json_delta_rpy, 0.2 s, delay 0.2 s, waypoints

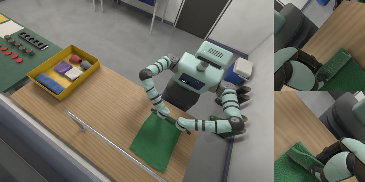R 410 -84 830, 13 0 -99, -99 1 -13, 0, tips 14 37 102, 18 49 105, 4 47 104. L 412 88 831, 12 0 -99, 99 -1 12, 0, tips 14 -37 102, 19 -51 106, 3 -48 104. Base. Camera 911 -119 1832, -48 -21 -85, -53 84 10

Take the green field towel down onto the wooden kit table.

{"right": {"position": {"x": 1.8, "y": 0.0, "z": 1.1}, "rotation": {"roll": -0.1, "pitch": -2.4, "yaw": 0.0}, "thumb": {"thumb_x": -1.0, "thumb_y": -4.0, "thumb_z": 1.0}, "index": {"index_x": -1.0, "index_y": -1.8, "index_z": -0.9}, "middle": {"middle_x": 0.0, "middle_y": 2.1, "middle_z": 0.1}}, "left": {"position": {"x": 1.5, "y": 0.2, "z": 0.2}, "rotation": {"roll": 0.2, "pitch": -2.3, "yaw": 0.0}, "thumb": {"thumb_x": -1.0, "thumb_y": 5.0, "thumb_z": 1.0}, "index": {"index_x": -1.0, "index_y": 3.0, "index_z": -1.0}, "middle": {"middle_x": 0.0, "middle_y": -2.0, "middle_z": 0.0}}, "base": {"forward": 0.0, "left": 0.5, "turn_left": 0.0}}
